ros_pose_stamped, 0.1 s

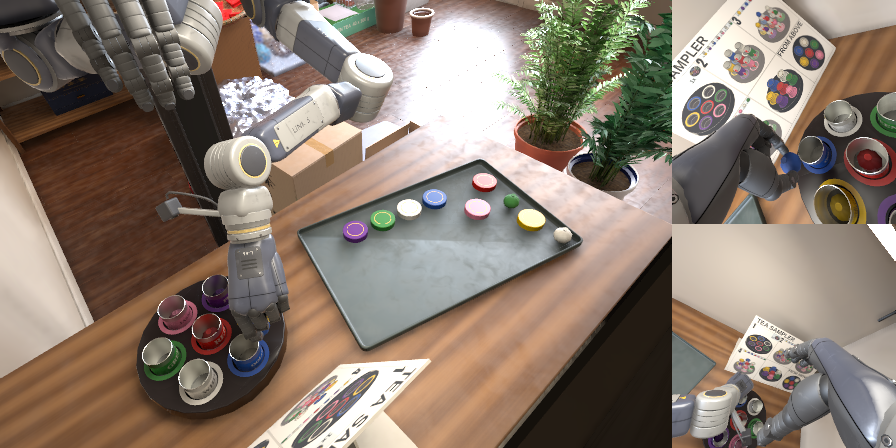R 533 -70 469, 0 0 -100, 100 0 0, 96, tips 15 -12 123, 21 106 124, 4 106 125, -13 107 122, -28 104 102. L 595 -84 99, 2 -1 -100, -92 38 -3, 13, tips 15 -28 124, 16 -67 125, 6 -45 63, -10 -42 56, -22 -42 51. Base. Camera 934 -98 624, -62 29 -73, 49 87 -8
right_pose: {position: {x: 0.5326, y: -0.0701, z: 0.4692}, orientation: {x: 0.707, y: 0.707, z: -0.001, w: 0.000}}
right_gripper: {position: 0.0960}
right_thumb: {thumb_x: 0.0149, thumb_y: -0.0120, thumb_z: 0.1231}
right_index: {index_x: 0.0211, index_y: 0.1056, index_z: 0.1242}
right_middle: {middle_x: 0.0039, middle_y: 0.1063, middle_z: 0.1253}
right_ring: {ring_x: -0.0125, ring_y: 0.1067, ring_z: 0.1216}
right_little: {little_x: -0.0281, little_y: 0.1044, little_z: 0.1022}
left_pose: {position: {x: 0.5948, y: -0.0836, z: 0.0993}, orientation: {x: -0.557, y: 0.830, z: -0.012, w: 0.007}}
left_gripper: {position: 0.0130}
left_thumb: {thumb_x: 0.0152, thumb_y: -0.0276, thumb_z: 0.1243}
left_index: {index_x: 0.0160, index_y: -0.0667, index_z: 0.1247}
left_middle: {middle_x: 0.0061, middle_y: -0.0445, middle_z: 0.0631}
left_ring: {ring_x: -0.0098, ring_y: -0.0424, ring_z: 0.0562}
left_little: {little_x: -0.0222, little_y: -0.0422, little_z: 0.0509}
base: {forward: 0.0000, left: 0.0000, turn_left: 0.000}

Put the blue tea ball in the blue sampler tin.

right_pose: {position: {x: 0.5324, y: -0.0706, z: 0.4693}, orientation: {x: 0.707, y: 0.707, z: -0.001, w: 0.000}}
left_pose: {position: {x: 0.5984, y: -0.1147, z: 0.0931}, orientation: {x: -0.539, y: 0.842, z: -0.016, w: 0.009}}
left_gripper: {position: 0.0000}
left_thumb: {thumb_x: 0.0158, thumb_y: -0.0377, thumb_z: 0.1219}
left_index: {index_x: 0.0170, index_y: -0.0566, index_z: 0.1223}
left_middle: {middle_x: 0.0061, middle_y: -0.0441, middle_z: 0.0634}
left_ring: {ring_x: -0.0099, ring_y: -0.0426, ring_z: 0.0561}
left_little: {little_x: -0.0219, little_y: -0.0422, little_z: 0.0508}
base: {forward: -0.0001, left: -0.0001, turn_left: 0.000}
